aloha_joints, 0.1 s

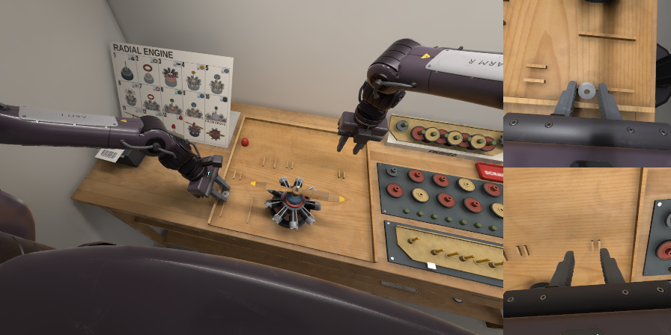R joints 105 23 -127 76 -63 21 -37, 577 -177 121, 0 0 -100, 1 -100 0, 37. L joints 90 62 -126 112 -34 9 -135, 391 167 29, 0 -51 -86, -100 -1 0, 30. Torso joints 772. Base. Head 13 58. Camera 124 17 648, 52 12 -85, 23 -97 0
[1.563, 1.087, -2.200, 1.951, -0.587, 0.152, -2.356, 0.28, 1.835, 0.403, -2.209, 1.321, -1.100, 0.360, -0.650, 0.33, 0.772, 0.000, 0.000, 0.000, 0.228, 1.008]

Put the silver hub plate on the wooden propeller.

[1.563, 1.087, -2.200, 1.951, -0.586, 0.153, -2.357, 0.09, 1.835, 0.403, -2.209, 1.322, -1.100, 0.360, -0.650, 0.33, 0.772, 0.000, 0.000, 0.000, 0.227, 1.008]
